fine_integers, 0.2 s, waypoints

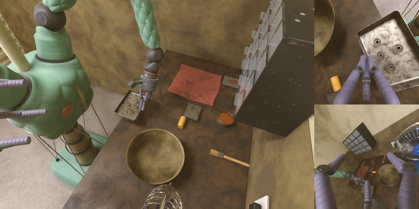R 438 -251 478, 83 55 -7, 54 -84 -12, 102. L 477 111 83, 0 -56 -83, -100 0 0, 7. Camera 727 -358 767, -22 58 -78, 92 38 2
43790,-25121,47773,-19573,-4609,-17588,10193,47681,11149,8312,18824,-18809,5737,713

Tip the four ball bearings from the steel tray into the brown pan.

43763,-25073,47792,-19565,-4612,-17600,10197,48722,10059,10962,18860,-18828,5804,0
